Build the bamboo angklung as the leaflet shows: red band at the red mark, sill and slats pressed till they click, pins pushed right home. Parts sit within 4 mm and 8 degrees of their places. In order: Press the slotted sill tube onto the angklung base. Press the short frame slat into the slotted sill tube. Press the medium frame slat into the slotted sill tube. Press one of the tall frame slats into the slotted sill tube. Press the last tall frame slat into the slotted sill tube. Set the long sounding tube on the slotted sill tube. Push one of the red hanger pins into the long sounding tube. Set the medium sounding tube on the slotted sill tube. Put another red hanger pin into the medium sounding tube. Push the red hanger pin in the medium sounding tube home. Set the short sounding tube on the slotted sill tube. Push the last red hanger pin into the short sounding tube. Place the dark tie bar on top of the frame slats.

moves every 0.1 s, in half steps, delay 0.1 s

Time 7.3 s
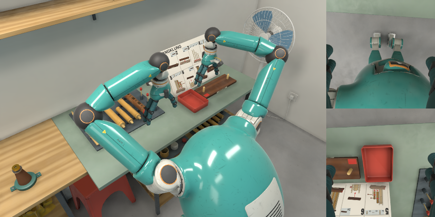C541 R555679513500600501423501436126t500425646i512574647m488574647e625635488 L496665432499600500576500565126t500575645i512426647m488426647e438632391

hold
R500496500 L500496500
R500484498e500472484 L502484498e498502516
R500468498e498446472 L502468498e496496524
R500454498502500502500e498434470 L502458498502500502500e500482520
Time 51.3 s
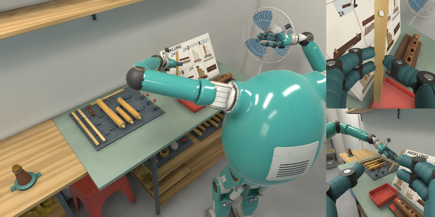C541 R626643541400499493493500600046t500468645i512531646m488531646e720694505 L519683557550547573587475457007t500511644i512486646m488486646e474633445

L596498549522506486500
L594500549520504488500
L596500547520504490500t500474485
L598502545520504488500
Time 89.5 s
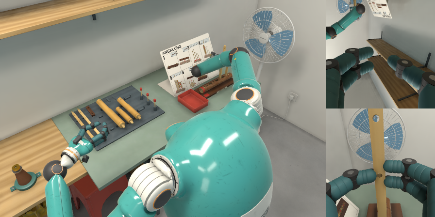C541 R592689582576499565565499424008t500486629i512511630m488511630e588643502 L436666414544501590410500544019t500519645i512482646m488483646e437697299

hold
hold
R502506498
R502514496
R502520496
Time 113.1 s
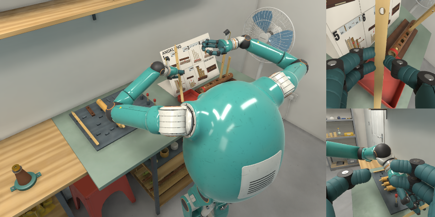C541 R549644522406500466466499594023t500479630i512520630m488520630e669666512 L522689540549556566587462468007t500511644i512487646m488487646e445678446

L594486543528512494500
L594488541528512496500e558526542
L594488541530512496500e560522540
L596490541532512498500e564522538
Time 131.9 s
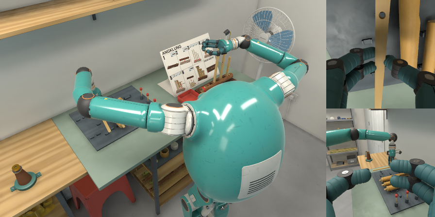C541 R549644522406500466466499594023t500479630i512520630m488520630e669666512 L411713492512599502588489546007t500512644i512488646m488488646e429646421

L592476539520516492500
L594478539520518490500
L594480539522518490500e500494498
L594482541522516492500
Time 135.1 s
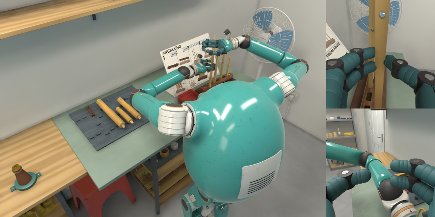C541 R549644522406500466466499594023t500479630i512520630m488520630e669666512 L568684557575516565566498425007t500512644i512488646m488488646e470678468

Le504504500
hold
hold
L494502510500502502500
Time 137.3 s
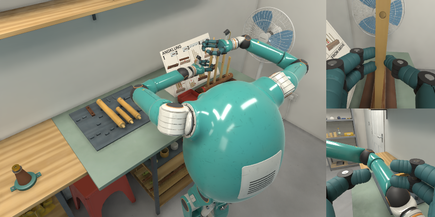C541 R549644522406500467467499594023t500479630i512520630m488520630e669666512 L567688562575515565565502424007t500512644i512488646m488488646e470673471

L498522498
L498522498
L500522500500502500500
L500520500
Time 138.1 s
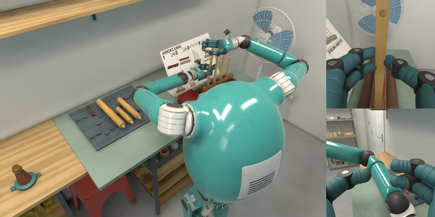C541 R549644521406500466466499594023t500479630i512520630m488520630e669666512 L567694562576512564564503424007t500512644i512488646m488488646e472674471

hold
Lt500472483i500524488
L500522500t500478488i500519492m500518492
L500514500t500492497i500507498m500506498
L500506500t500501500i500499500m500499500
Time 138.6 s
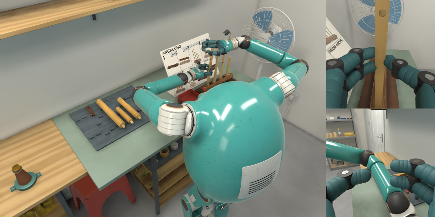C541 R549644522406500467467500594023t500479630i512520630m488520630e669666512 L566694562576512564565503424007t500512644i512487646m488488646e472675471

L500504500t500502500i500498500m500498500
Lt500503500i500497500m500497500
hold
hold
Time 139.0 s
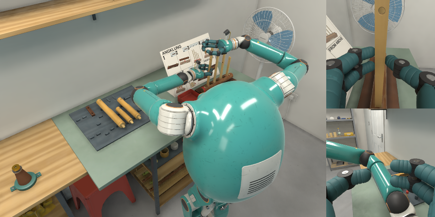C541 R549644522406500467467500594023t500479630i512520630m488520630e669666512 L566695562575514564565503424013t500515645i512485647m488485646e471675471

hold
hold
L486498490t500503500i500497500m500497500
L472494480500498498500t500513500i500488499m500488500
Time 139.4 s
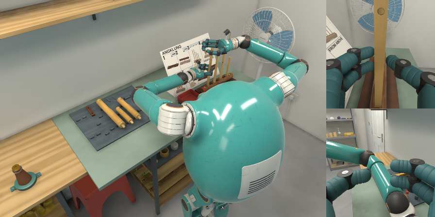C541 R549644522406500467467499594023t500479630i512520630m488520630e669666512 L566695561575514564565503424016t500516645i512483647m488484646e471675471

L460492474496496498500t500514501i500487500m500487501
L452492474492494500500t500512501i500489500m500489500
L438490472486492502500
L424492470480490500500
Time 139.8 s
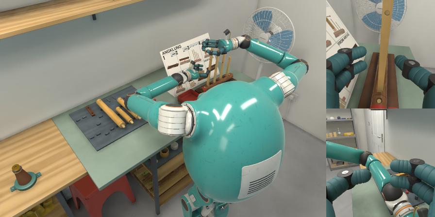C541 R549644522406500467467499594023t500479630i512520630m488520630e669666512 L557693556573517567568499426041t500530646i512471647m488471647e463678464

L410494467474488500500
L404500465470484500500
L406504467470482500500
L410512469468482500500e450464454
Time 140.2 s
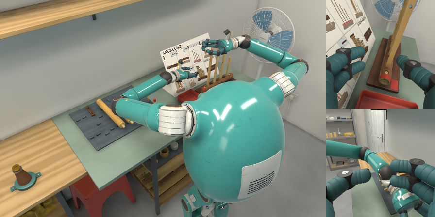C541 R549644522406500466466499594023t500479630i512520630m488520630e669666512 L534693548564532570576483438044t500531646i512470647m488470646e447675450

L412512474468482500500e454456458
L416514474470482500500e460462460
L418518470470480500500e466470460
L418516470470480500500e470468460
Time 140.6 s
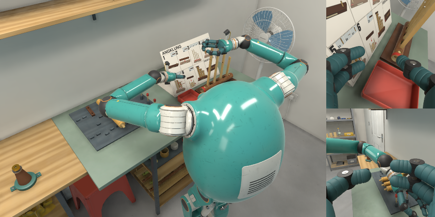C541 R549644522406500467467500594023t500479630i512520630m488520630e669666512 L515696541554548569584470455044t500531646i512470647m488470646e438667441

L418514468470480498500e472466460
L420514466470478498500e476468460
L418512464470478500500e478468460
L416506464470478500500e480464460
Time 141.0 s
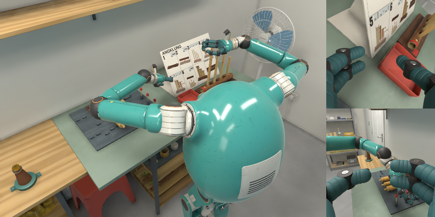C541 R549644522406500467467499594023t500479630i512520630m488520630e669666512 L499699535545561565589462474044t500531646i512470647m488470646e434661434

L416510462470478498500e482466462
L414506462470478498500
L410506459470478500500
L408504461472478500500
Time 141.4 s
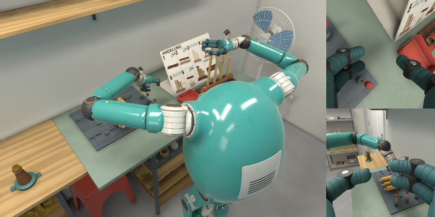C541 R549644522406500467467499594023t500479630i512520630m488520630e669666512 L479701526535574557591458499044t500531646i512470647m488470646e430654425

L408506461470478500500
L406508461470478500500
L404510463470480500500
L404514463470480498500
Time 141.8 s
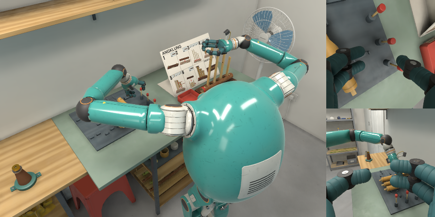C541 R549644522406500467467499594023t500479630i512520630m488520630e669666512 L458702517527585545588460524044t500531646i512470647m488470646e428649418

L404520467470480498500
L404526469470480500500e502494510
L408532471470480500500e504498520
L414534476472482500500
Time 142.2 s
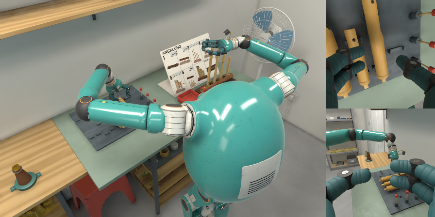C541 R549644522406500467467499594023t500479630i512520630m488520630e669666512 L437707509523593528582466545044t500531646i512470647m488470646e428647418

L428536480476486500500
L442536484482488498500
L456530490486490498500
L470522492490494500500
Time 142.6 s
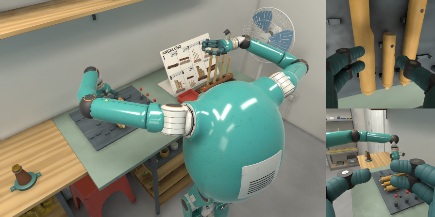C541 R549644522406500467467499594023t500479630i512520630m488520630e669666512 L422715504523596515576473559044t500531646i512470647m488470646e429650423

L486512496
L496504498498498502500
hold
L500500502500500500500
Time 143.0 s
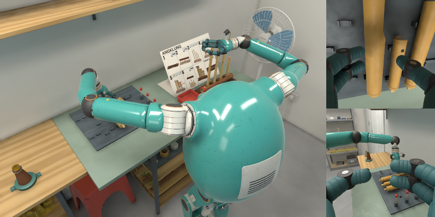C541 R549644522406500467467499594023t500479630i512520630m488520630e669666512 L419717504522597512575475562044t500531646i512470647m488470646e430652426

hold
hold
L500510496500500502500
L500522494
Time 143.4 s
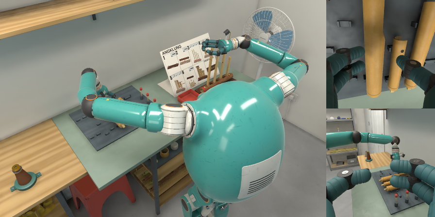C541 R549644522406500467467499594023t500479630i512520630m488520630e669666512 L419718504522597512575475561044t500531646i512470647m488470646e430652426

L500528492498500502500
L500528494498500504500
L502528498
L506528500
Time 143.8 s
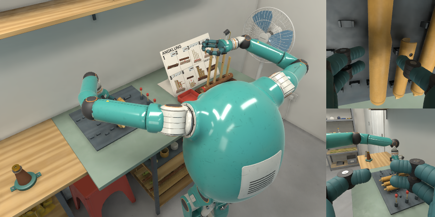C541 R549644522406500467467499594023t500479630i512520630m488520630e669666512 L419724502520597511575478562044t500531646i512470647m488470646e430654426

L506528502
L506524504
L502514502
hold
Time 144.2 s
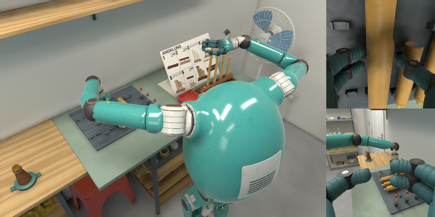C541 R549644522406500467467499594023t500479630i512520630m488520630e669666512 L421729503520597511575478562044t500531646i512470647m488470646e430657426

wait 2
Lt500494500i500505500m500505500
hold
Li500505500
Lt500494500i500505500m500504500
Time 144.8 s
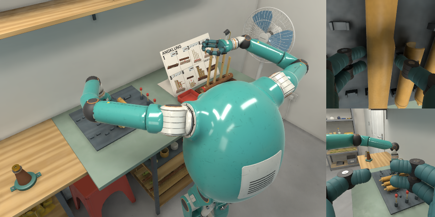C541 R549644522406500467467499594023t500479630i512520630m488520630e669666512 L420729503520597511575478562037t500527646i512473647m488473646e430657426

Lt500499500i500501500m500501500
Lt500491497i500506498m500505498
Lt500484494i500512496m500512497
Lt500477491i500517494m500517495
Lt500479492i500517495
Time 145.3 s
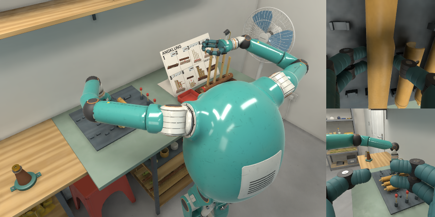C541 R549644522406500467467499594023t500479630i512520630m488520630e669666512 L420729503520597511575478562033t500525645i512475646m488475646e430657426

Lt500479492i500518495
hold
Li500517495
hold
L502494500
L500482500
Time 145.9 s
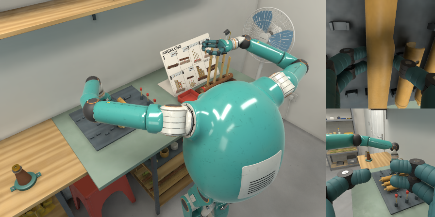C541 R549644522406500466467499594023t500479630i512520630m488520630e669666512 L420729503520597511575478562032t500524645i512475646m488475646e430657426

L500470500
L502468502
L506466506504504498500
L514464512510510496500e498480494
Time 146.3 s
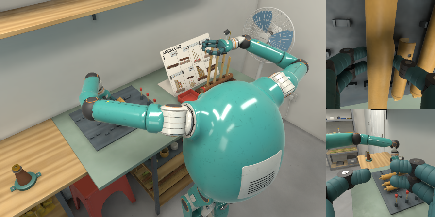C541 R549644522406500466466499594023t500479630i512520630m488520630e669666512 L421723503520597512576477561032t500524645i512475646m488475646e430655426

L526458518514514496500
L538448524518516494500
L552444530522520492500
L566442536526524494500
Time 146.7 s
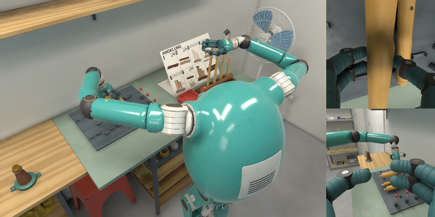C541 R549644522406500466466500594023t500479630i512520630m488520630e669666512 L428713508525595521581468549032t500524645i512475646m488475646e429651424

L576446538526524494500
L582450538526522494500
L586456540526522494500
L588460540526522494500
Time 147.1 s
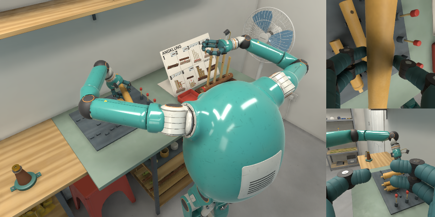C541 R549644522406500466466499594023t500479630i512520630m488520630e669666512 L445701517533588534586457527032t500524645i512475646m488475646e429649422

L590466539526520494500e502502512
L590468539526518494500e504502516
L592468541526518494500
L592468541526518494500
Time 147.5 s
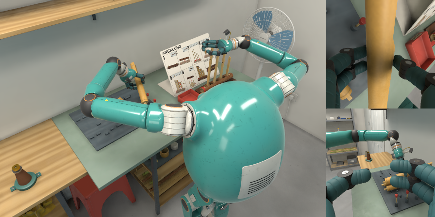C541 R549644522406500466466499594023t500479630i512520630m488520630e669666512 L465693526542579544587451504032t500524645i512475646m488475646e430650425

L590472543524518494500
L588470544526518494500
L588468546526516494500
L586468546526516492500e520516544
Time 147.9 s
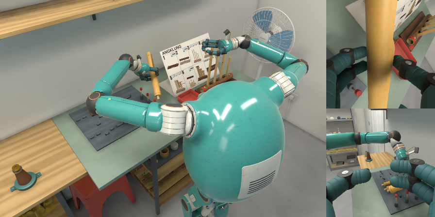C541 R549644522406500466466499594023t500479630i512520630m488520630e669666512 L485687536552568552584449483032t500524645i512475646m488475646e432654433

L586466548528516492500
L584466550528516492500
L580460554528516492500
L578460556528514490500
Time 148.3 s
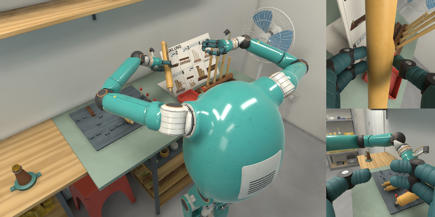C541 R549644522406500466466499594023t500479630i512520630m488520630e669666512 L504679547562554557578450462032t500524645i512475646m488475646e438658444

L576458554528514490500
L576456554528514492500
L576452556530516492500
L574452554530516492500e564514556
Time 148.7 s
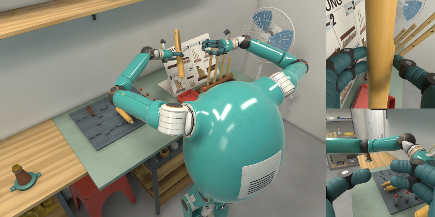C541 R549644522406500467467499594023t500479630i512520630m488520630e669666512 L522668559572537559569455443032t500524645i512475646m488475646e448664456

L574452552530516492500
L574448552530516492500
L576450548528518492500
L578446542530518494500
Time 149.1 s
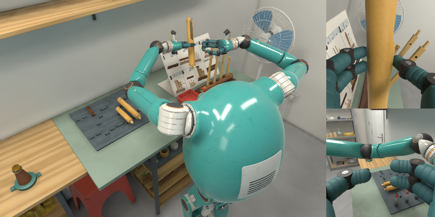C541 R549644522406500466466500594023t500479630i512520630m488520630e669666512 L538657571581520555558466426032t500524645i512475646m488475646e464667469

L582448532532518496500
L582450520530520498500
L582456500528522500500
L580464478526522502500
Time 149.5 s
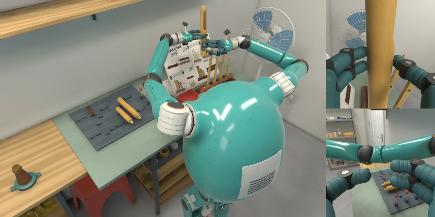C541 R549644522406500466466499594023t500479630i512520630m488520630e669666512 L557645576590507544544483412032t500524645i512475646m488475646e485663480

L570474464522520504500
L556484454516516506500
L540492454512512506500e490508498
L524498462506510504500
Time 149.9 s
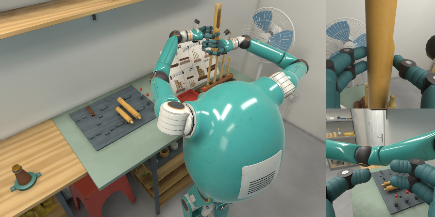C541 R549644522406500466466499594023t500479630i512520630m488520630e669666512 L571641568595505532532498405032t500524645i512475646m488475646e493661482

L514500476502506502500
L506502490
hold
hold
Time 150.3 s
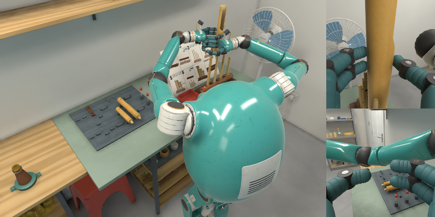C541 R549644522406500466466499594023t500479630i512520630m488520630e669666512 L574641564596506529529501404032t500524645i512475646m488475646e491663481

hold
L496514502502496500500
L492530504502490500500
L492544506500488500500
L494552506500488500500
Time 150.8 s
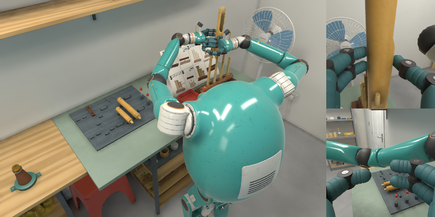C541 R549644522406500467467499594023t500479630i512520630m488520630e669666512 L573644564595505532532502405032t500524645i512475646m488475646e490666480

L494556508500486500500
L494556508500486500500
L496556506500492500500
L498558502
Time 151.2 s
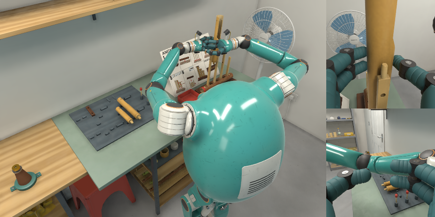C541 R549644522406500467467499594023t500479630i512520630m488520630e669666512 L572656566591505541541501409032t500524645i512475646m488475646e487675477

L500558500
L500558500e504526490
L500556500e504524490
L498554502500498502500e510526490
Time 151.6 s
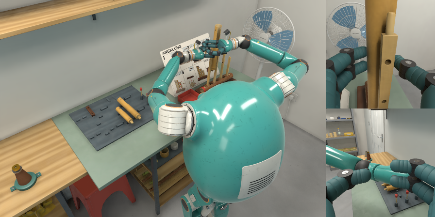C541 R549644522406500467467499594023t500479630i512520630m488520630e669666512 L571669566591505542542501409032t500524645i512475646m488475646e489682474

L500546502e512524490
L500536500500500500500e510516492
L500522500
hold
